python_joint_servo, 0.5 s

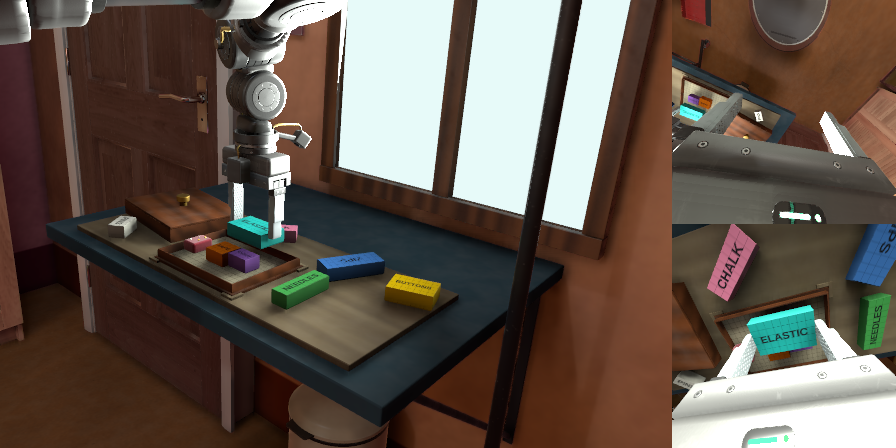R joints 98 33 -117 90 -68 7 -18, 561 -295 76, 0 0 -100, -27 -96 0, 81. L joints 129 7 -85 128 -71 36 -141, 316 34 338, 0 0 -100, 0 100 0, 110. Torso joints 686. Camera -203 -779 407, 86 38 -34, 42 -90 5
right.servo_j([1.716, 0.582, -2.045, 1.573, -1.179, 0.118, -0.307])
right.gripper.move(0.081)
left.servo_j([2.248, 0.125, -1.476, 2.233, -1.241, 0.623, -2.463])
left.gripper.move(0.110)
torso.move(0.686)

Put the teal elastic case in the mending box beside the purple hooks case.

right.servo_j([1.716, 0.570, -2.067, 1.567, -1.153, 0.120, -0.312])
right.gripper.move(0.079)
